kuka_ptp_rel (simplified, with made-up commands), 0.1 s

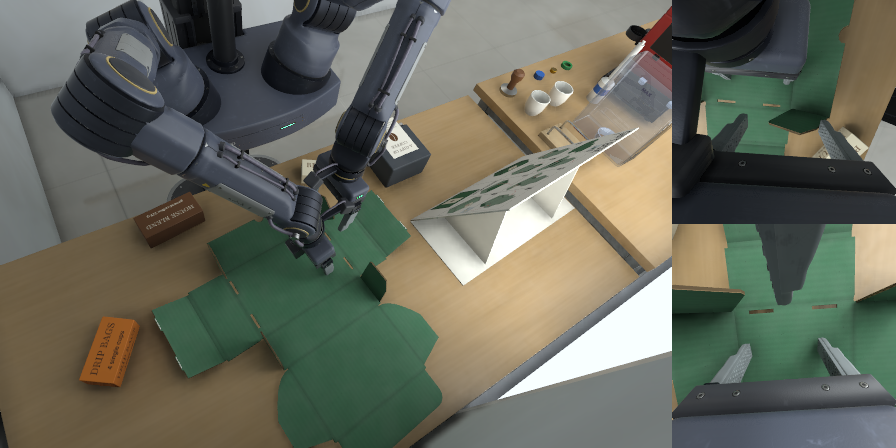R joints 5 62 24 97 -48 36 -45, 462 -20 17, -3 25 -97, 99 11 0, 89. L joints -9 46 15 110 -39 37 -30, 408 37 84, -1 -13 -99, -99 -10 2, 96. Torso joints 508. Base. Camera 766 -285 817, -37 37 -85, 51 85 15

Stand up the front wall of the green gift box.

R: GRIP(89.6)
L: PTP_REL {A1 0.75, A2 0.58, A3 0.31, A4 -1.68, A5 0.32, A6 0.97, A7 -1.30}
L: GRIP(94.3)
